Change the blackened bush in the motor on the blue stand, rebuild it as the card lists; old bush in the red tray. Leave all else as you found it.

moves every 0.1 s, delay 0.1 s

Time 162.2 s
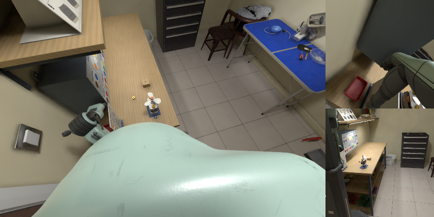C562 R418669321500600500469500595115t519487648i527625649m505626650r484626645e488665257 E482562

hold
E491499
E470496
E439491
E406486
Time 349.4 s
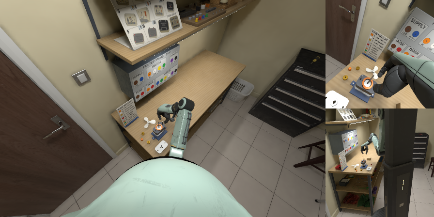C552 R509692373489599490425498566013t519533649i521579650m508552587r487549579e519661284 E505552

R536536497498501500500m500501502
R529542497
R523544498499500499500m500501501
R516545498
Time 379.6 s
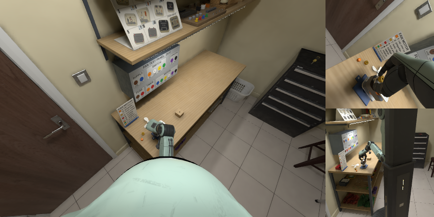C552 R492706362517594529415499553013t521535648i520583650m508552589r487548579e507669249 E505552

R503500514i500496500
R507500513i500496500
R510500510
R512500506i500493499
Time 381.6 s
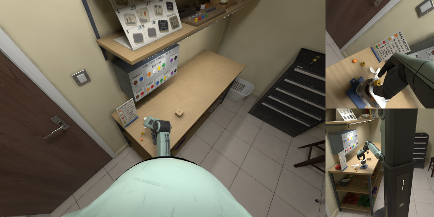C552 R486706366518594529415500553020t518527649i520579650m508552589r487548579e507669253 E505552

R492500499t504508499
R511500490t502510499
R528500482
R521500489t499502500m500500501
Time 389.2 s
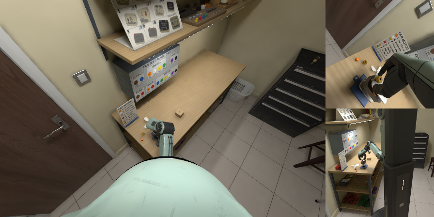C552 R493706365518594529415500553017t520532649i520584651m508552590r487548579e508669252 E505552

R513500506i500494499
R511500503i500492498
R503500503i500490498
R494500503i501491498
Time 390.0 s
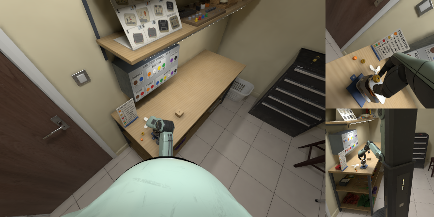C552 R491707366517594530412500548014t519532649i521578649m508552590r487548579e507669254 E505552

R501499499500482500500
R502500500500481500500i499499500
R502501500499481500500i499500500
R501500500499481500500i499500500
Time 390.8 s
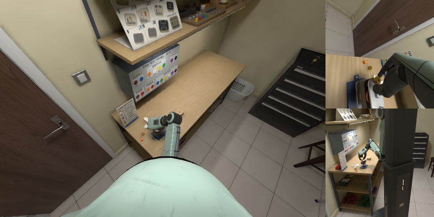C552 R491706366499594535400500498015t519532649i520579650m508552590r487548579e510667268 E505552

Ri500501500
hold
Rt500503500i500497500
Rt500507499i500495500
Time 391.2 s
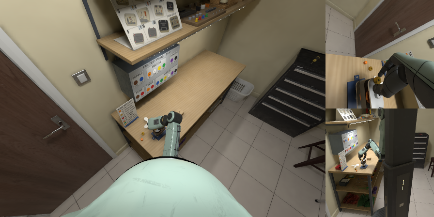C552 R491706366499594534400500498014t520533649i520579650m508552590r487548579e510667269 E505552

Rt500506500
Rt500505500i500499500
Rt500504499i501495499m500500499
Rt501510497i502488497m500500497r500501497
Rt502516494i503482494m500499496r500500496
Rt502517494i503482494m500500496
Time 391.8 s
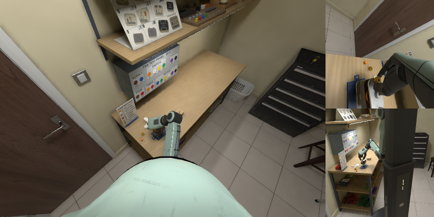C552 R491706366499594534400500498008t520537649i521576650m508552588r487549578e510667268 E505552

R500500500500502500500t502518494i503481494m500500496r500500497
R500500500500508500500m500500496r500500497
R499499500500515500500m500500496r500500497
R499499500500519500500t502518495m500500496r500501497
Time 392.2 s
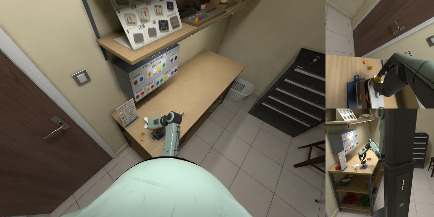C552 R490707366502594534400500507007t519537648i521575650m508552583r487549574e509667265 E505552

R499500500501519500500i502483495m500500496r500501497
R499499500501519500500
R500499500500519500500m500501497r500501497
R500500501501519500500
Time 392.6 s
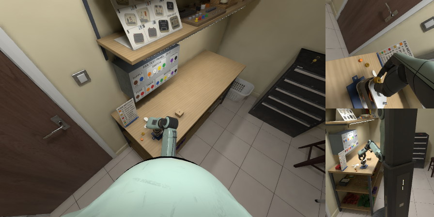C552 R490706366512594532407500536007t518537648i521575650m508552578r487550570e508668257 E505552

R499500501501519499500
R499499501500518499500t504518495m500501499r500502499
R500499501500518500500
R500500501501519500500
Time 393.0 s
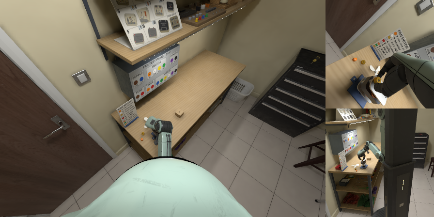C552 R490706366521594527421500561008t518537648i521575650m508554576r487551568e507669252 E505552

R499500501501519500500
R499499500500519500500
R500499501500519500500
R500500501500519499500
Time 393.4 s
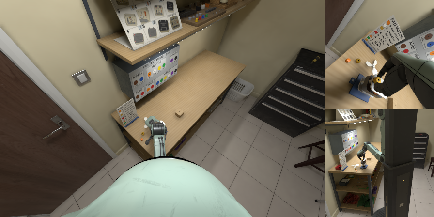C552 R490706366527594520442500581008t518538649i521574650m508554576r487552568e507669250 E505552

R500499501500517499500
R500499500500511500500t505518495
hold
hold
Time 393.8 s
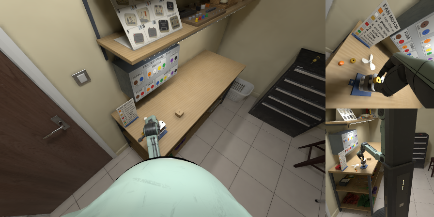C552 R490706366531594514460500591008t518537649i521574650m508554576r487552568e506669250 E505552

hold
hold
hold
R500500500500499500500t505516496i502486496
Rt502507498i501494498
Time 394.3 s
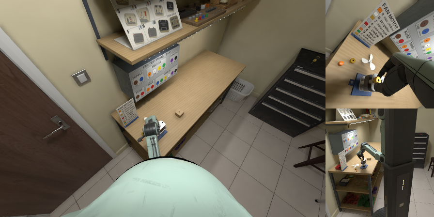C552 R490707366531594514459500591008t518537649i521574650m508554576r487552568e506669250 E505552

Rt500501500i500501500
Rt500499500
Ri499501500
R500500499500499500500t501499500i500501500
R501500499500494500500t501498500i500502500
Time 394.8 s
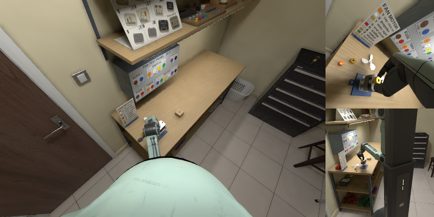C552 R490706366531594514458500591011t518535649i521577650m508554576r487552568e506669250 E505552

R501500499500489500500t501495500i500504500m500500502r500499502
R501500499500486500500t500497500i499504500m500498505r500497507
R500500499500485500500t500498500i499502500m500497506r500497508
R501500500500485500500t501500500m500500506r500498508
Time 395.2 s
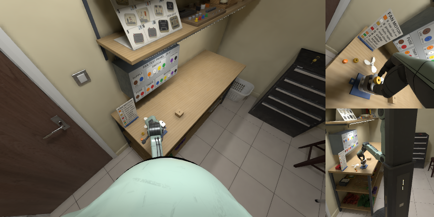C552 R490706366528594520441500580016t519532649i520581650m508552581r487549574e507669250 E505552

R501500500500484500500m500500504r500499505
R501500499500484500500r500500503
R501500499500485500500m500500503r500500502
R501499499500485500500
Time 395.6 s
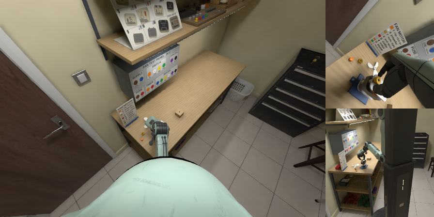C552 R490706366522594527423500564016t519532649i520581650m508552585r487549579e507669251 E505552

R501500500499485500500m500500503
R501500500499484500500m500500503
R501500500500482501500
R501500499500482501500m499501502
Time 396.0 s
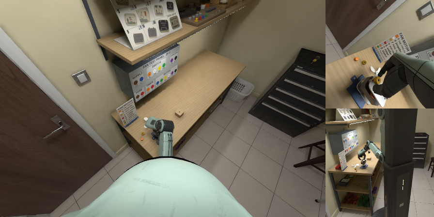C552 R490706366514594532409500542016t519532649i520581650m508552588r487548580e508669256 E505552

R502500499499482500500
R502500500499482500500
R501500501500482500500
R501500500500481500500
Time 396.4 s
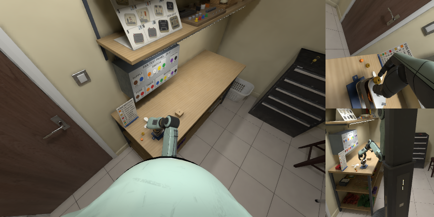C552 R491706366505594534401500515016t519532649i520581650m508552589r487548580e509668263 E505552

R501500500499483500500
R501500500499490500500
hold
hold
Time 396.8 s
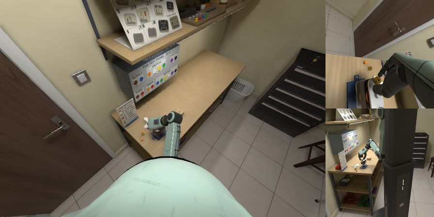C552 R491706366499594534400500498016t519532649i520581650m508552589r487548580e510667268 E505552

Rt500503500i500498500
Rt500506500i501494500
Rt500506500
Rt500506500i501494500
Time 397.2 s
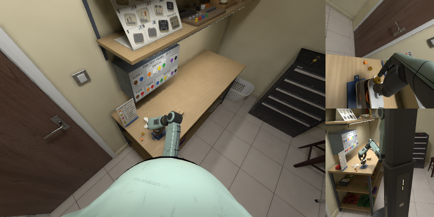C552 R491706366499594534400500499010t520536649i521577651m508552589r487548580e510667268 E505552

Rt500503499i500496499
Rt501510497i501490497m500500497r500500498
Rt501516494i502483494m501500496r500500496
Rt502518494i503482494
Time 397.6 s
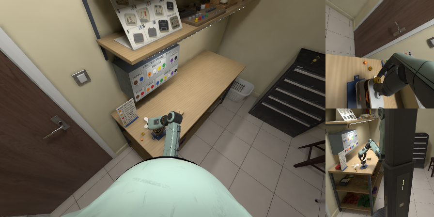C552 R491707366499594534400500499008t519537649i521576650m508553587r487549578e510667268 E505552

R500499500500501500500t502519494i503482494m500500496r500500496
R500499500500508500500m500500496r500500497
R499499500500515500500t502518495m500500496r500500497
R499499500501518499500m500500496r500501497
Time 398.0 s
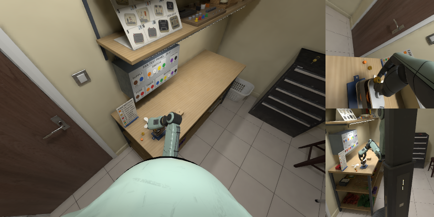C552 R490707366503594534401500510008t519537648i521575650m508553582r487549573e509667265 E505552

R499500500501519499500
R499499500500519500500t504518495m500500496r500501497
R500499500500519500500
R500499501501519500500m500501497r500501497
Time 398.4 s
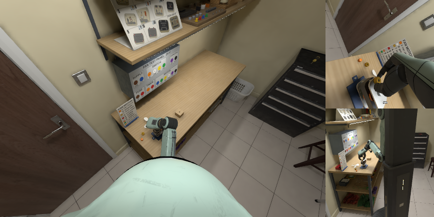C552 R490707366513594531408500538008t518537649i521575650m508553578r487550570e508668257 E505552

R499499500501519500500
R499499500500519500500
R499499500500519500500t505519494i502484495r500501499
R499499500501519499500
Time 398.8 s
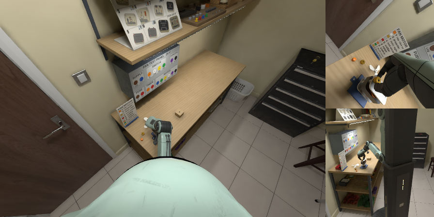C552 R490707366521594526423500564008t518537649i521574650m508554576r487551568e507669252 E505552

R499499500501519499500
R500499501500519500500
R500499501500519500500
R500499501500519500500t508518495
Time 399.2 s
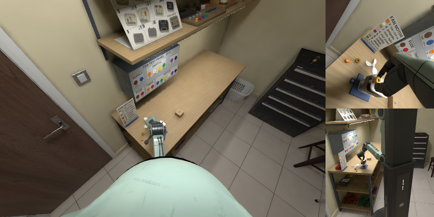C552 R490707366528594519444500583007t516538648i521574649m508554576r487551567e507669250 E505552

R500499500500518500500
R500499500500511499500
R500499499500504499500
Rt510519494
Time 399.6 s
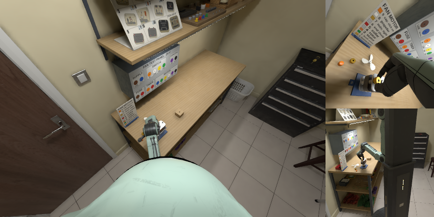C552 R490707366531594514459500591007t516538648i521574649m508554576r487551567e506669250 E505552

hold
Rt508514496i501489497
R501499499500500500500t502505499i500496499
R501499499500499500500t500499500i500501500
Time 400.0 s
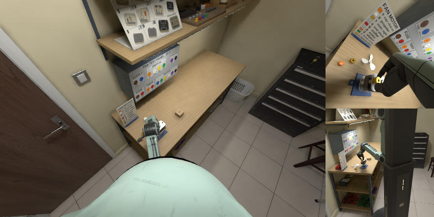C552 R490706366531594514459500591008t516537648i521574650m508554576r487551567e506669250 E505552

hold
Rt500499500
Rt500499500i500500499
Rt500497500i500502500
Rt500496500i499503500
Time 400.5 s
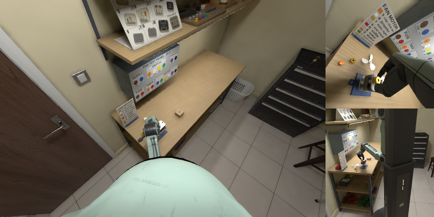C552 R490706366531594514458500591011t516536648i521577650m508554576r487551567e506669250 E505552

R500499500t500497500i499503500
R500491500m500500501r500499501
R500482500t502499500i500501500m500499506r500498506
R499475500t503499500m500498509
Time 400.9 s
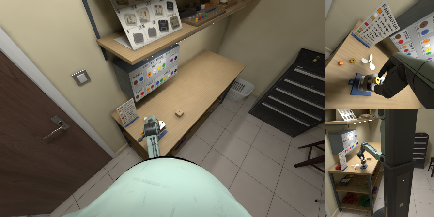C552 R490704366531594515458500591016t516532648i520580650m508554577r487551568e506669251 E505552

R498472501499498501500m500499508r500499507
R492480502497494504500t502500500m500501505r500499506
R484493503495491507500m500500503r500499506
R478505505494489508500m500500503
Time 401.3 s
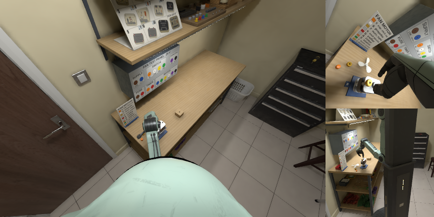C552 R487694367526595514453501588016t519531649i521580650m508553586r487549577e505668257 E505552

R475515506493488509500
R473524506493488509500m499500502
R473531506494488509500
R476537505495489508500
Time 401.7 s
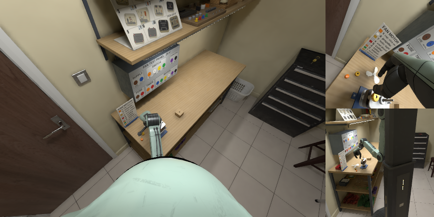C552 R475702369512599507437502578016t519532649i521580650m508552589r487548580e504667264 E505552

R481541504495491508500
R487541504497493506500
R492539502498495505500
R496530501499497503500
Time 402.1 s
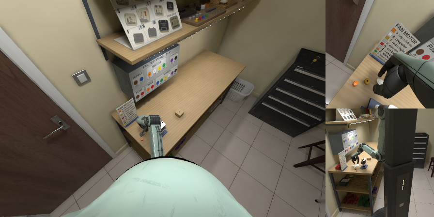C552 R467720370502600501427501569016t519532649i521580650m508552589r487548580e504667268 E505552

R499520500500498501500
R500510500500499501500
hold
hold
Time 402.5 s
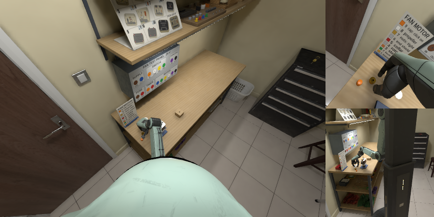C552 R466727371500600500425500567016t519532649i521580650m508552589r487548580e504666269 E505552

R500500499
hold
hold
R495506500
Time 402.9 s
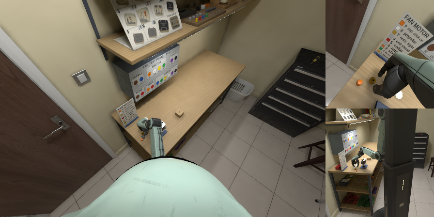C552 R466727370500600500426500567016t519532649i521580650m508552589r487548580e504667269 E505552

R491512500
R493516500
R498517500
R500513500
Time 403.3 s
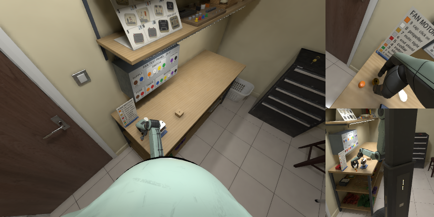C552 R464734370500600500425500567016t519532649i521580650m508552589r487548580e504666270 E505552

R500508500
hold
hold
hold
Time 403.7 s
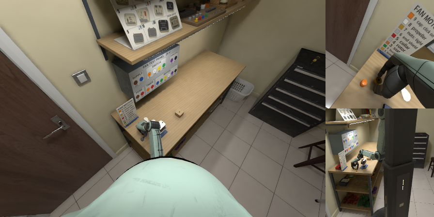C552 R464736370500600500426500567016t519532649i521580650m508552589r487548580e503666270 E505552

Rt501503500i500498500
Rt501505500i500497500
Ri500497500
Rt500504500i500496500
Rt500499500
Rt499500500i499500500
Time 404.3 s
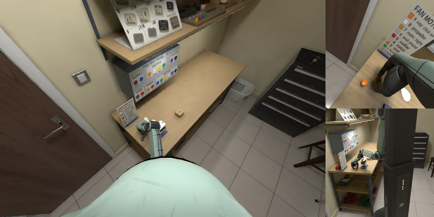C552 R464736370500600500426500567010t520536649i521578650m508552589r487548580e503666270 E505552

Rt500506498i500495498m500500499r500500499
Rt501513497i501490497m501500496r500500496
Rt502515496i502486496
Rm500500496r500500496
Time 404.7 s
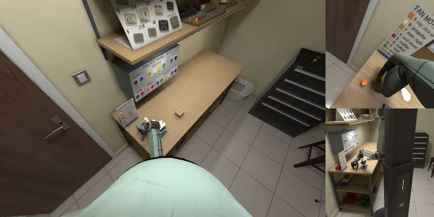C552 R464736370500600500426500567008t519537648i521576649m508552587r487548577e503666270 E505552

R500495500m500500496r500500497
R501485500m500500496r500500497
R502472500t502514496m500500496r500500497
R504461501m500500496r500501497
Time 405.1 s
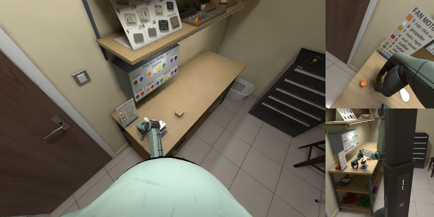C552 R464731370500600500426500567007t519538648i521575649m508552582r487548573e504666269 E505552

R508455502
R513453503m500500497r500501497
R518454505
R523457507m500501498r500501498
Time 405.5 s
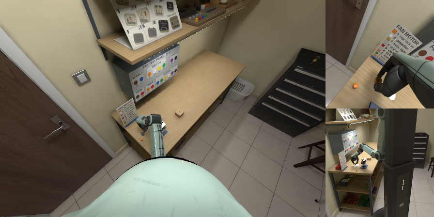C552 R468711371500600501426499567007t519538648i521575649m508552578r487550569e505666271 E505552

R527460508
R531462508m500501499r500502499
R536466510
R540473511
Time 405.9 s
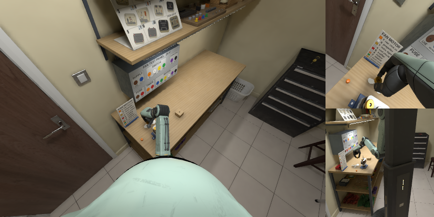C552 R481694375500600501426499567008t519538648i521575649m508554576r487551568e508664278 E505552

R542483511
R543497512
R536513510
R524528506
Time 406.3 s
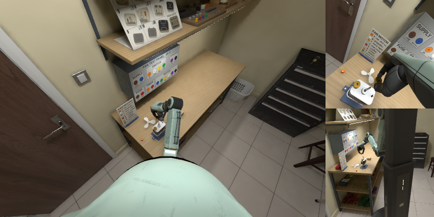C552 R499689380499600500426499567008t519538648i521575649m508554576r487552568e513662284 E505552

R512532503
R503525501t504513496
R500515500
hold
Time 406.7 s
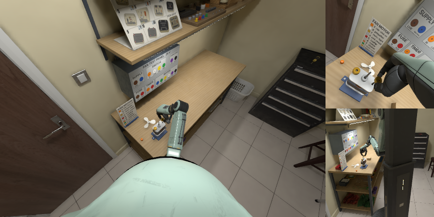C552 R504701381499600499425500567008t519538648i521576649m508554576r487552568e514662283 E505552

hold
hold
hold
R500501500
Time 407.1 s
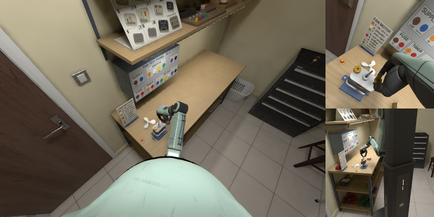C552 R504702381500600500426500567008t520538648i521576649m508554576r487552568e514662282 E505552

R500502500
R500504500
R500505500
R500504500
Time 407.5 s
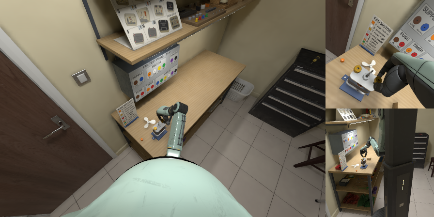C552 R504704381500600500426500567008t520538648i521576649m508554576r487552568e514662282 E505552

hold
hold
hold
R500503500
R500506500
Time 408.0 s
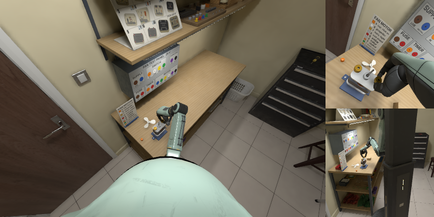C552 R504705381500600500426500567008t520538648i521576649m508554576r487552568e514662282 E505552

R500506500
R500505500
hold
hold
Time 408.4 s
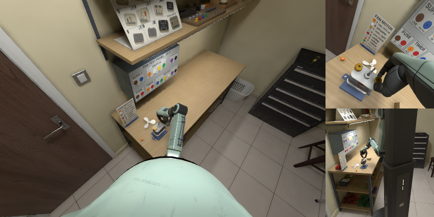C552 R504706382500600500426500567008t520538648i521575649m508554576r487552568e514663282 E505552

R500502500t501507498i501494498
R500502500500499500500t500499500i500499500
Ri500501500
hold
Rt500499500i500501500
